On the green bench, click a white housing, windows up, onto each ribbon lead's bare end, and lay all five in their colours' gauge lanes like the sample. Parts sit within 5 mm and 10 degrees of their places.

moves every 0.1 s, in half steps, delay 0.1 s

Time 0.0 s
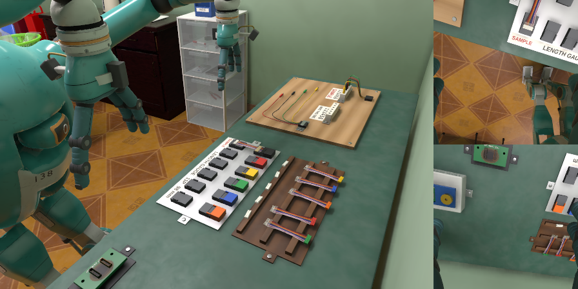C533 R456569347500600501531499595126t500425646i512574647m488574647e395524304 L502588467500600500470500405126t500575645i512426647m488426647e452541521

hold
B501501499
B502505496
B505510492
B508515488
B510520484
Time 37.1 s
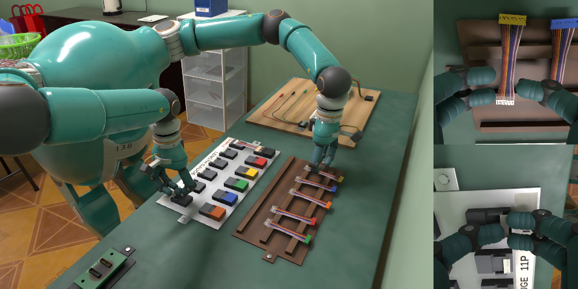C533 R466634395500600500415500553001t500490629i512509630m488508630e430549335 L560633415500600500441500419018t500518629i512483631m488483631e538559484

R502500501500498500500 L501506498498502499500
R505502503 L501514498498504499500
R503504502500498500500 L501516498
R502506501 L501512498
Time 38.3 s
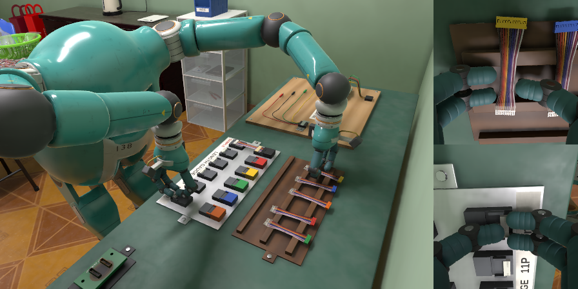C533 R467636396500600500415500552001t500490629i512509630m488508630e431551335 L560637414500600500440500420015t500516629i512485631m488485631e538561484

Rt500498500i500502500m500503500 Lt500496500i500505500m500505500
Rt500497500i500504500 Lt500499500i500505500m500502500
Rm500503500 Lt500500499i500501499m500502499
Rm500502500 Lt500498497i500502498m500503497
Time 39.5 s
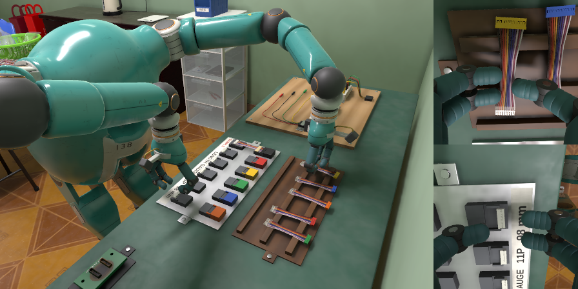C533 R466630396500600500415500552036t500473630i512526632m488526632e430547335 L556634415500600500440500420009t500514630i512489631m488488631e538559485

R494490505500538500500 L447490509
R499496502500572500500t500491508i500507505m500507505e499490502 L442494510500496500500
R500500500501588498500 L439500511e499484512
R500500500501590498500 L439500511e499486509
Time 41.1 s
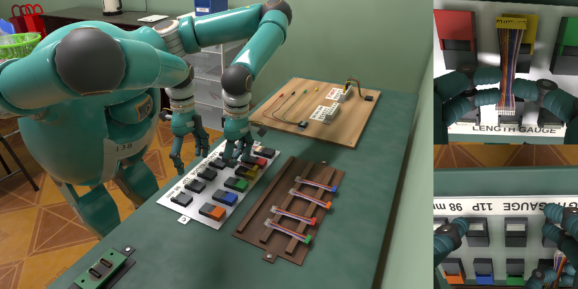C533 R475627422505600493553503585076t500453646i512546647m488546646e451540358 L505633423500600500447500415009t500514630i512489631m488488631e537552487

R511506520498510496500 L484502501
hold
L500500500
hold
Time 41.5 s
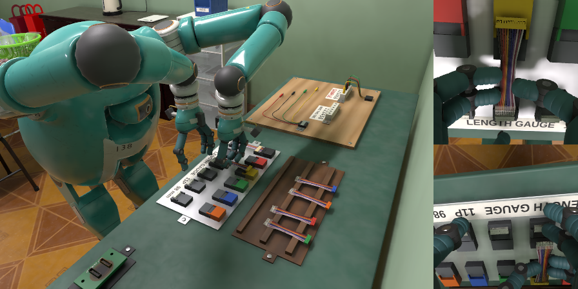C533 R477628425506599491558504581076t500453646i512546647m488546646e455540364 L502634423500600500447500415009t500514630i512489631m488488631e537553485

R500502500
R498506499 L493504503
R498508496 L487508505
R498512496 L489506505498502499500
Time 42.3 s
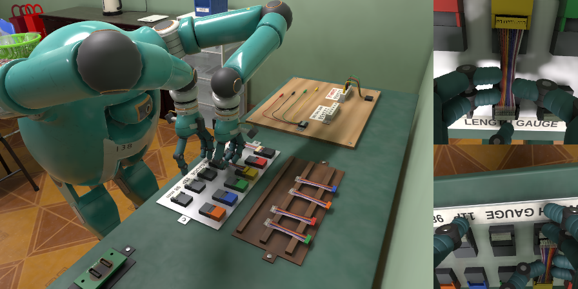C533 R477632424506599491558504582076t500453646i512546647m488546646e455542363 L500635424501600499446500416009t500514630i512489631m488488631e537554485

R500502500 Lt500501500i500499500m500499500
Lt500502500i500498500m500498500
Lt500504500i500496500m500496500
Li500495500m500495500
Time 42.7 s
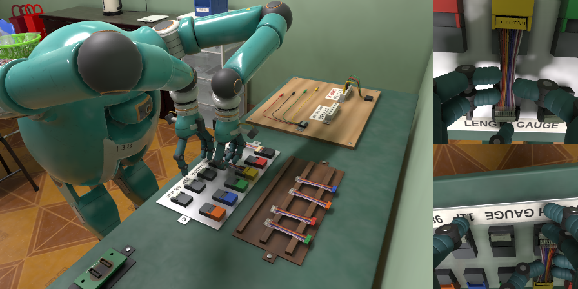C533 R477632424507599491558503582076t500453646i512546647m488546646e456543363 L500636424501600499446500416011t500515630i512488631m488487631e537554485

hold
hold
L501500498
L506500495e498494496
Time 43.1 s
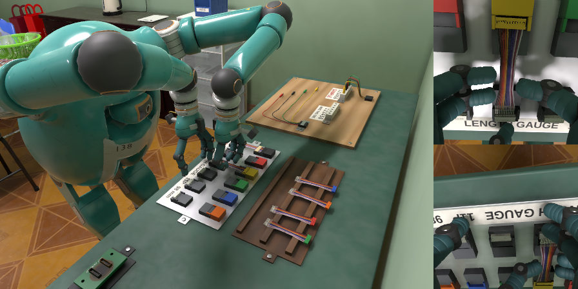C533 R477632424507599491558503582076t500453646i512546647m488546646e456543363 L501636424501600499446500416018t500518630i512484631m488483631e537554485

L511502491502498501500
L510502492t500499500
L504504498
hold
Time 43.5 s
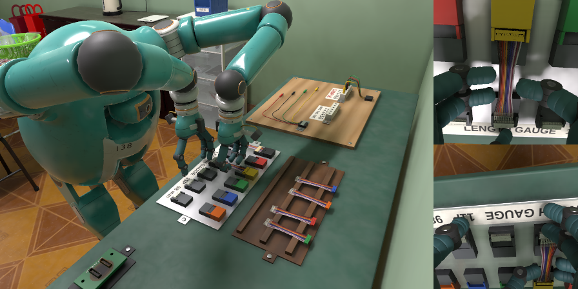C533 R477632424507599491558503582076t500453646i512546647m488546646e456542363 L502636423500600500447500415018t500518630i512483631m488483631e537553484

hold
Rm500500501 Lt500496500i500504500m500505500
Lt500495500i500505500m500506500
Li500505500
Lt500496500i500505500m500506500
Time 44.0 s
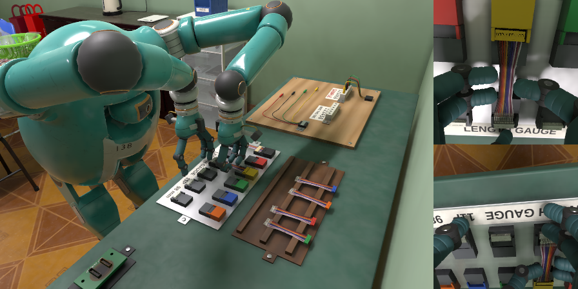C533 R477632424507599491558503582076t500453646i512546647m488546647e456542363 L502636423500600500447500415012t500515630i512486631m488486631e537554484

Lt500502499i500505499m500501499
Lt500500499i500501499m500502499
Lt500498497i500502498m500502498
Rm500501500 Lt500496498m500503499
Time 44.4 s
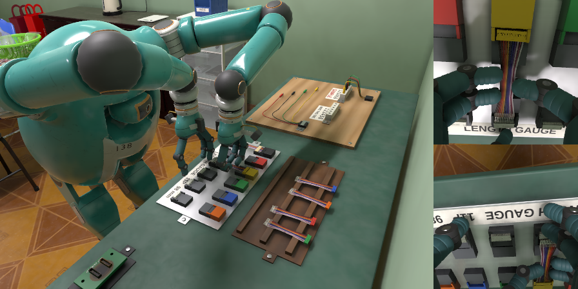C533 R477632424507599491558503582076t500453646i512546647m488546647e456542363 L502636423500600500447500415009t500515630i512489631m488489631e537554484

hold
L500498500i500502499
L500498500498500499500m500503498
hold
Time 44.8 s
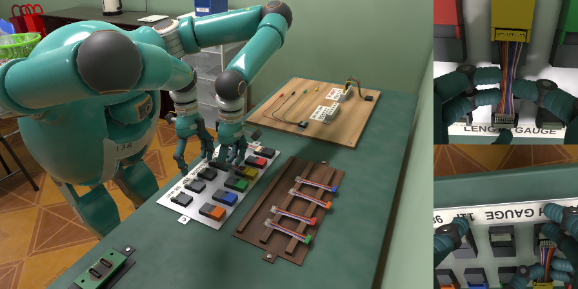C533 R477632424507599491558503582076t500453646i512546647m488546647e456542363 L502636423500600500447500415008t500514629i512489631m488489631e537554484

hold
hold
Rm500501500
R501502498 L501498498501500498500
R504502498 L501498498503502495500
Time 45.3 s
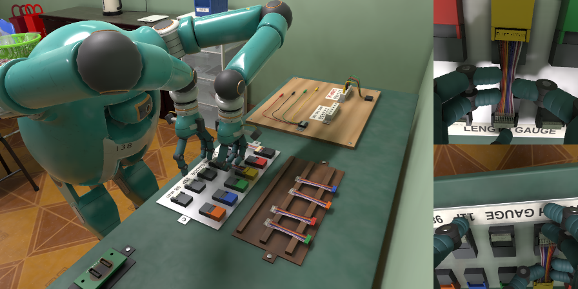C533 R477632424507599491558503582076t500453646i512546647m488546647e456542363 L502636423501600499447500415008t500514629i512489631m488489631e537553485

R506504495 L500500500505502496500
R509504494
R510504492
R510506492
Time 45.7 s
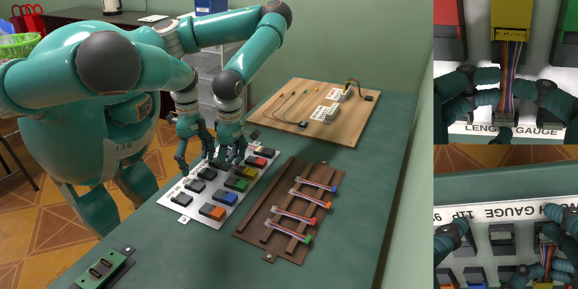C533 R478632424507599492557503582076t500453646i512546647m488546646e455543363 L502636423503600502447503416008t500514629i512489631m488489631e536553483

R513506492 L500502500
R516506491m500501500 L500504500
R520506489 L500506500
R521506488
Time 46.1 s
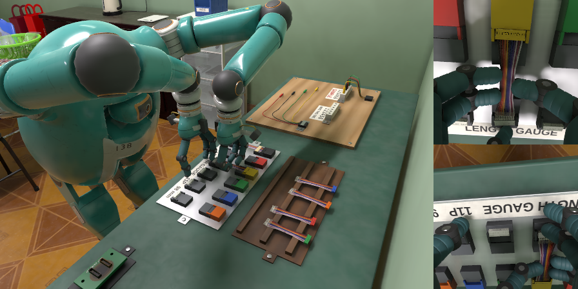C533 R479632424507600493556502583076t500453646i512546647m488545646e455543362 L503636423503600502447503415008t500514629i512489631m488489631e536553483

R523504484
R524502483
R527502482m500504502
R528502481
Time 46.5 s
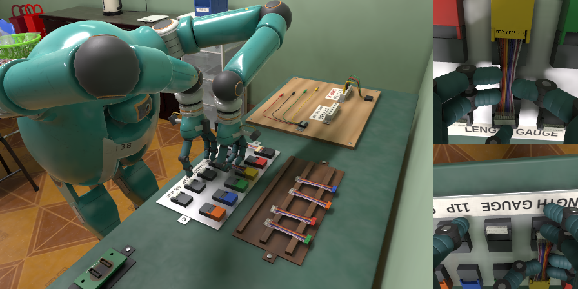C533 R480632423506600493554503584075t500453646i512546647m488544645e455544362 L502636423503600502447503415008t500514629i512489631m488489631e536553483

R528502481m500505502
Rm500506502
hold
Rm500507501
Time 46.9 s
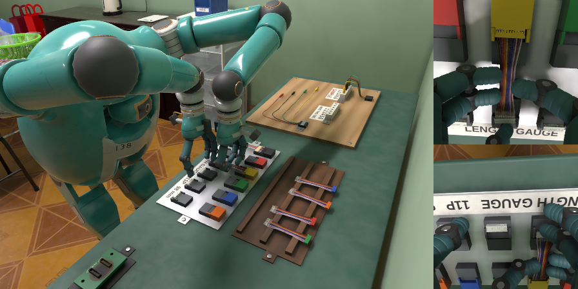C533 R481632423505600493553503584075t500453646i512546647m488543646e455544361 L502636423503600502447503415008t500514629i512489631m488489631e536553483

R524504483
Rm500508501
hold
R519504487m500508501
R509504494m500509501 L500502500
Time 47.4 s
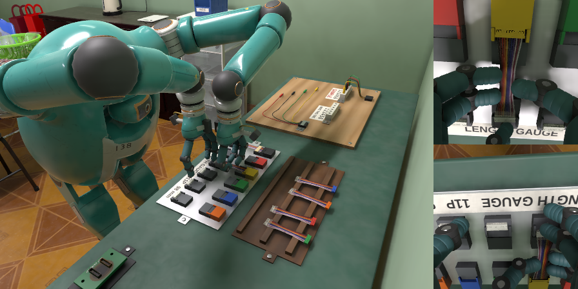C533 R481632423505600493553503584075t500453646i512546647m488544647e455544361 L502636423503600502447503415008t500514629i512489631m488489631e536553483

R500504500m500509500 L500500500
R494504505 L501498498
R493504507e505492513 L501498498
R494504505 L501498498
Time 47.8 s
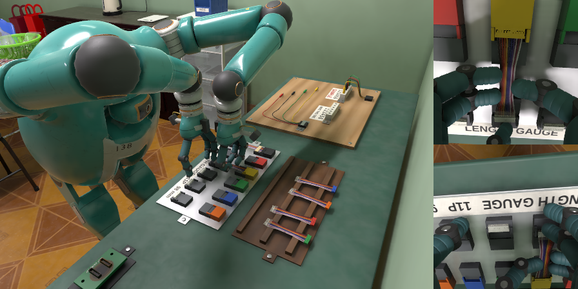C533 R480632423507599492556503583077t500453646i512546647m488548647e455543362 L502636423502600502447503416008t500514629i512489631m488489631e537553483

hold
Rm500501500
hold
Rm500499500
Rm500498500
R501502498m500497500
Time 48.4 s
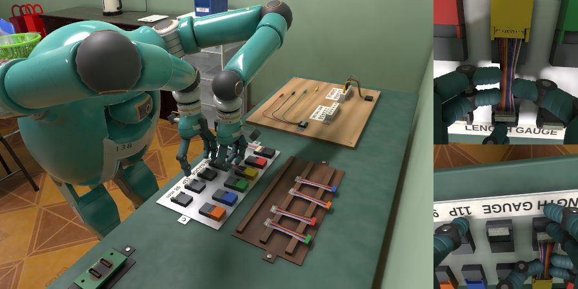C533 R479632424507599492558503582079t500453646i512546647m488551647e455542363 L502636423503600502447503416008t500514629i512488631m488489631e536553483

R504504498m500496500
R508504496
R510504492m500496501
R511502491m500496501 L501502498
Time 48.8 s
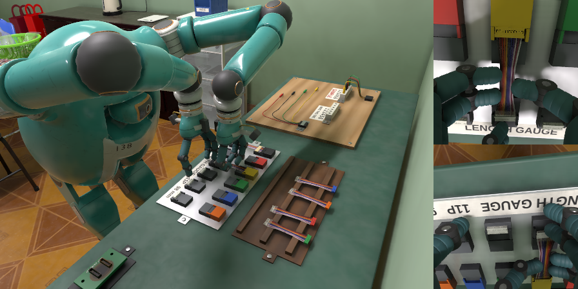C533 R480632423507599492557503582077t500453646i512546647m488549646e455543363 L502636423503600502447503416008t500514629i512488631m488489631e536553483

R512502489m500496501 L500504500
R516504487m500495501 L500506500t500498499i500503498m500504498
R519504487
R521504483
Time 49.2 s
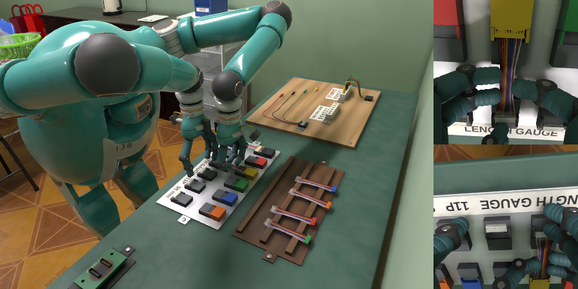C533 R481632423506600493555503583077t500453646i512546647m488548646e455543362 L502636423503600502447503415008t500514629i512489631m488489631e536553483

R523504482m500495501
R524504480
hold
hold
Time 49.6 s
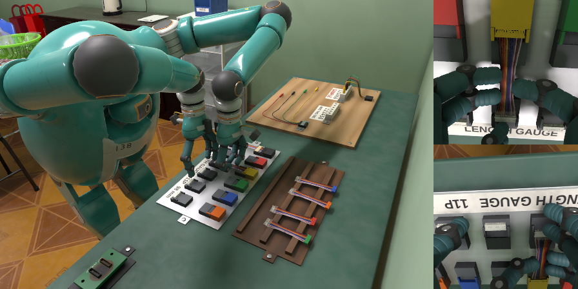C533 R481632423506600494554502584077t500453646i512546647m488547646e455544362 L502636423503600502447503415008t500514629i512489630m488489631e536554483

hold
R510504490 L500502500
R497502498 Lt500498500i500502499m500503499
R490502503m500494500 L500500500t500499500i500501500m500501500
R487502505 L501498498t500501500i500499500m500499500
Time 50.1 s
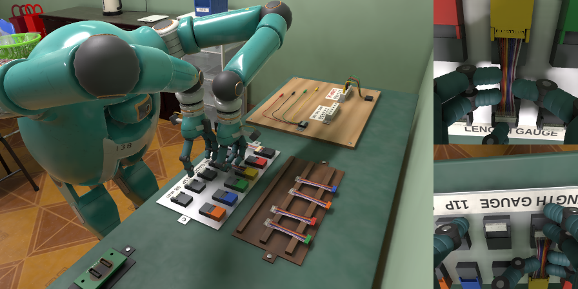C533 R481632423507600493555502583077t500453646i512546647m488547647e455543362 L502636423503600502447503416008t500514629i512489630m488489631e537554483

R485496507 Lt500502500i500498500m500497500
R487490505 L501498498t500504500i500496500m500496500
R484488491m500502500 L500492500i500495500m500495500
R476488471m500504500 L504486498
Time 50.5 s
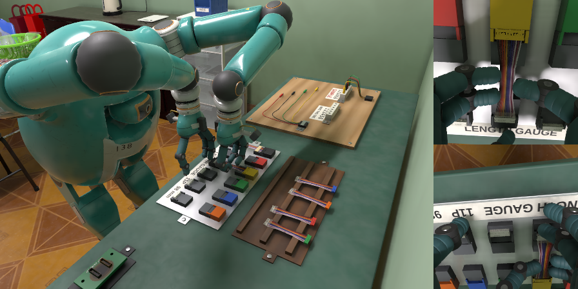C533 R478631424507599491557503582074t500453646i512546647m488542647e455542363 L502636423503600502447503416012t500516630i512487631m488487631e536553483

R465492449e462482456 L527482490
R455498435 L553482481500498500500
R453500431 L574488471499498502500
R455500435 L583496465499498502500e502504504
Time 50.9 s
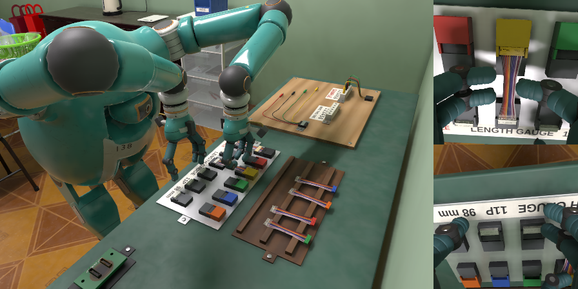C533 R470629414507599491558503582076t500453646i512546647m488545647e448539354 L508632421503600502447503415017t500518630i512483631m488484631e536552484

R462500446 L588500464e499502492
R473500462 L590500463500498500500
R487500481 L588500464499498502500
L587502466
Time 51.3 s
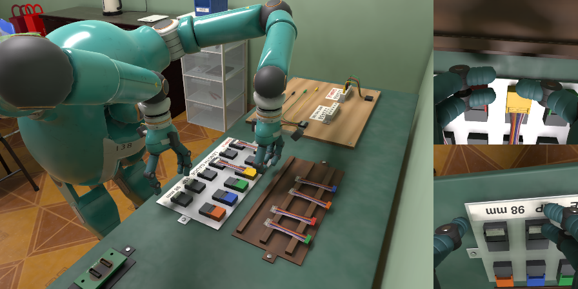C533 R462629402507599491558503582076t500453646i512546647m488545647e436538343 L527631413501600501448502414018t500518630i512483631m488483631e537553483

L587502466498498499500
L583506465498498499500
L569508470497498500500
L550508481
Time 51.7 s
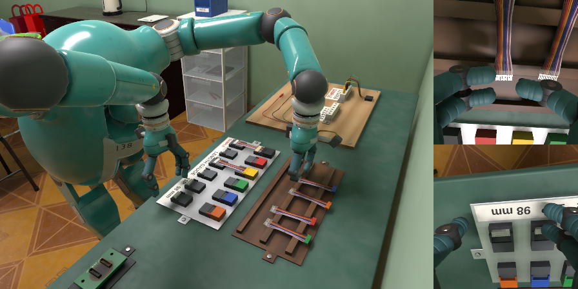C533 R462629402506599491558504582076t500453646i512546647m488545647e436539343 L547632406500600501449501414018t500518630i512483631m488483631e536558477

L527504490
hold
hold
hold
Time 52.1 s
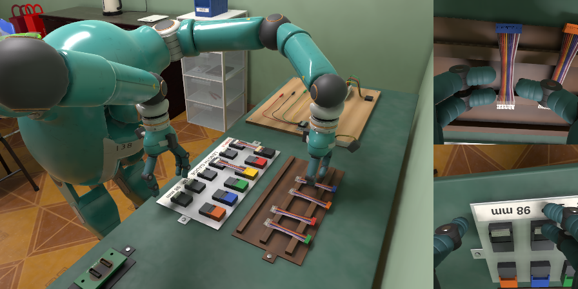C533 R462629402506599491558504582076t500453646i512546647m488545647e436539343 L553633403500600500450500414018t500518630i512483631m488483631e535560474

L502508501500496500500
L502516501
L500518500500498500500
L500512500
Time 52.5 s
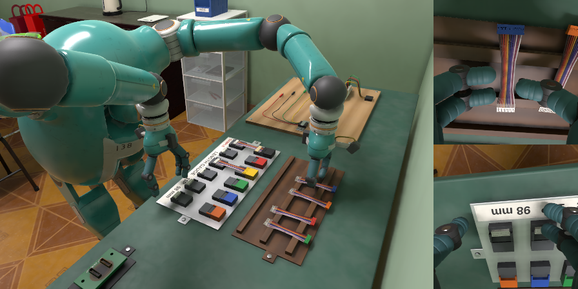C533 R462629402506599491558504582076t500453646i512546647m488545647e436539343 L554635403500600500451500413018t500518630i512483631m488483631e536561474

L500508500
L500506500
hold
hold
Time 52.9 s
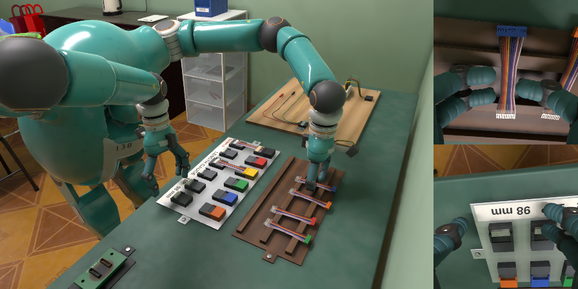C533 R462629402506599491558504582076t500453646i512546647m488545647e436539343 L554637403500600500451500413018t500518630i512483631m488483631e536562474

Lt500493500i500505500m500505500
hold
Lm500505500
Lt500496500i500505500m500505500
Lt500500499i500501500m500501499
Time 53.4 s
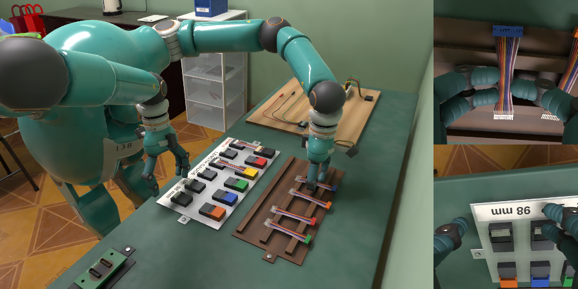C533 R462629402506599491558504582076t500453646i512546647m488545647e436539343 L554637403500600500451500413009t500513630i512487631m488487631e536562474

Lt500498497i500502498m500503497
L500498497i500502498m500503497
L498490499t500496497i500503498
L487482498t500496498i500503499m500503499
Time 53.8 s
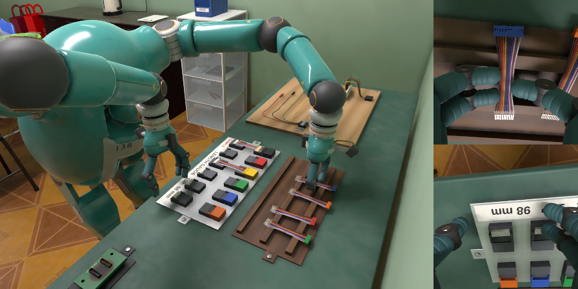C533 R462629402506599491558504582076t500453646i512546647m488545647e436539343 L554637403500600500451500413009t500513630i512488630m488488630e536562473

L465478498
L441482498
L419488497e498474503
L407494496500502500500
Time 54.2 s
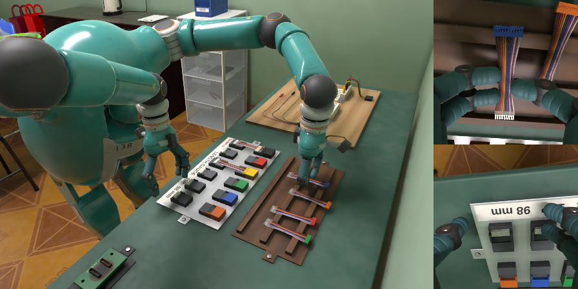C533 R462629402506599491558504582076t500453646i512546647m488545647e436539343 L546633402500600500451500413008t500513629i512488631m488488631e536559475

L402498497502504501500
L401498494
L404500494500502500500
L403500496500502500500
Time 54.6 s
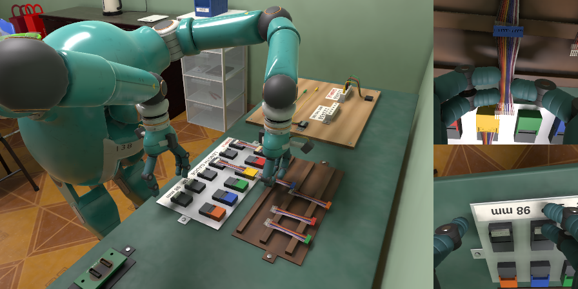C533 R462629402506599491558504582076t500453646i512546647m488545647e436539343 L525632401500600500450500413008t500513629i512488631m488488631e534555473

L401500494
L403502496500504503500
L406506495
L417510496500502500500e481496460
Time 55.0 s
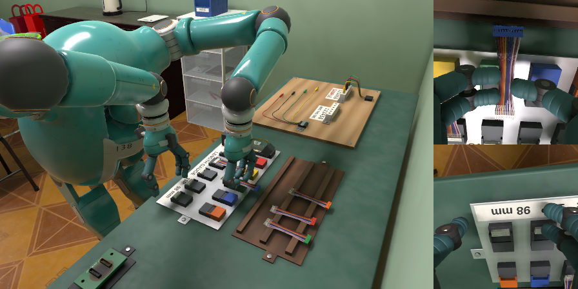C533 R462629402506599491558504582076t500453646i512546647m488545647e436539343 L504632400500600500448500415008t500513629i512488631m488488631e532554466

L433510497e482494466
L458508497
L481502499
hold
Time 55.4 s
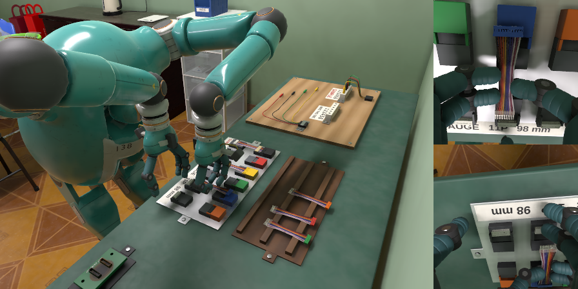C533 R462629402507599491558504582076t500453646i512546647m488545647e436539343 L489634399501600500447500415008t500513629i512488631m488488631e528554458

hold
hold
R501504498 L494504501498502499500
R501508496 L488506504500504497500
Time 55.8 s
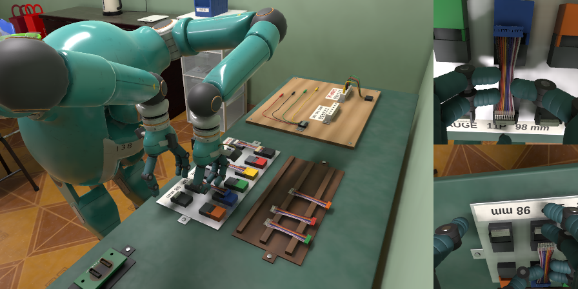C533 R462629402506599491558504582076t500453646i512546647m488545647e436539343 L489634399500600500447500415008t500513629i512488631m488488631e528554458

R502510494 L490506503
R502512494
R500512497 L500504500
R500508500 L500506500t500498499m500502499
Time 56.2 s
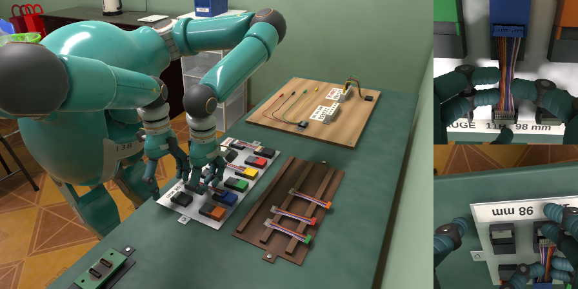C533 R462631400507599491558504582076t500453646i512546647m488545647e436540342 L487635399502600500446501416008t500513629i512488631m488488631e528554457

Lt500499500i500501500m500501500
Rm500501500 Lt500501500i500499500m500499500
R501502498 Lt500502500i500497500m500497500
Rm500502500 Lt500504500i500496500m500496500
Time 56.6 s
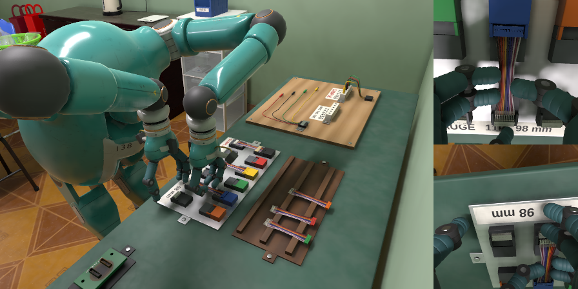C533 R462632400507599491558503582076t500453646i512546647m488545646e436541342 L487636399501600500446501416008t500513630i512488631m488488631e528554457

Lt500504500
hold
R500502500
hold
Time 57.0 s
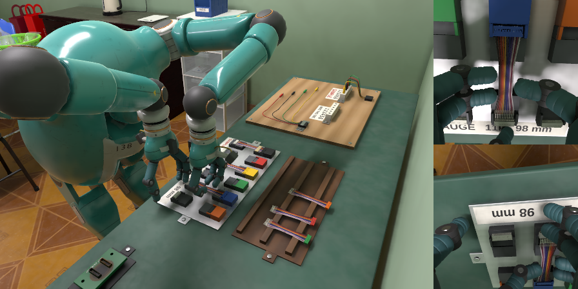C533 R462632400507599491558503582076t500453646i512546647m488545646e436541342 L487636399501600500446501416016t500517630i512484631m488484631e528554457

Rm500502501 L504500498499498502500
L507500497500498503500
L506502499
Rm500503501 L500504500
L500504500500498500500
